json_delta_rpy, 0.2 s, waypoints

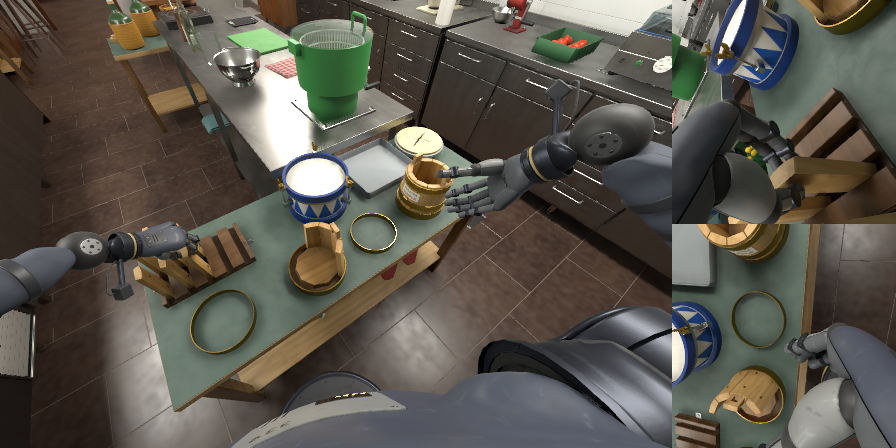R 414 -320 1176, 40 80 -45, 15 -54 -83, 96, tips 15 -12 123, 21 106 124, 4 106 125, -13 107 122, -28 104 102. L 556 293 939, 31 4 -95, -35 94 -7, 13, tips 15 -31 124, 24 -59 126, 6 -59 125, -10 -40 65, -21 -39 59. Base. Head -14 53. Camera 122 -18 1528, 58 -15 -80, -24 -97 0

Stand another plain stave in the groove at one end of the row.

{"right": {"position": {"x": 0.0, "y": -0.1, "z": 0.0}, "index": {"index_x": 0.0, "index_y": -0.1, "index_z": 0.0}, "middle": {"middle_x": 0.0, "middle_y": -0.1, "middle_z": 0.0}, "ring": {"ring_x": 0.0, "ring_y": -0.1, "ring_z": 0.0}, "little": {"little_x": 0.0, "little_y": -0.1, "little_z": 0.0}}, "left": {"position": {"x": 0.1, "y": 0.0, "z": 1.9}, "grip": 0.00, "thumb": {"thumb_x": 1.8, "thumb_y": -24.6, "thumb_z": -8.5}, "index": {"index_x": -2.2, "index_y": 12.5, "index_z": -3.8}, "middle": {"middle_x": -0.1, "middle_y": 8.6, "middle_z": -4.1}, "ring": {"ring_x": 0.0, "ring_y": 0.0, "ring_z": -3.0}, "little": {"little_x": 1.0, "little_y": -1.0, "little_z": -3.0}}}
